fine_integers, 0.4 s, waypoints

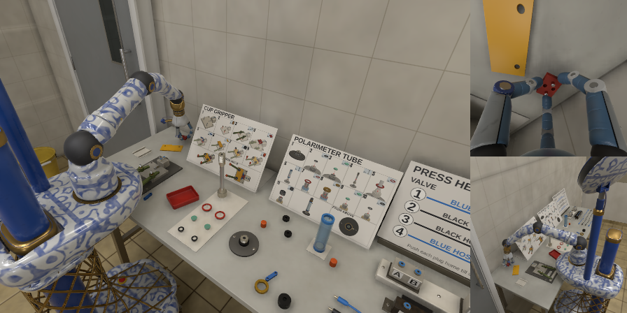R 658 209 840, 12 4 -99, 94 31 12, 33, tips 0 -19 144, 25 11 146, -25 11 146. Base. Camera -240 -823 1631, 66 49 -57, 61 -79 2
65754,20878,84003,17987,24852,1588,3320,0,-1900,14413,2489,1114,14603,-2525,1097,14602,0,0,0

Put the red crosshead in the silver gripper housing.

53128,16805,90189,18943,22467,4312,1846,0,-1006,14027,309,304,13690,-306,226,13652,3,11,1
